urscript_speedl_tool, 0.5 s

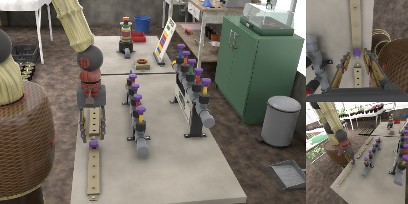R -182 631 959, -1 100 0, -99 -1 -15, 44. Camera 697, 2 46 89, 100 -4 0

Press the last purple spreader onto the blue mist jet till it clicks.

speedl(in_tool([-0.002, -0.001, 0.003, 0.00, 0.00, 0.00]), a=5)
rq_move(170)
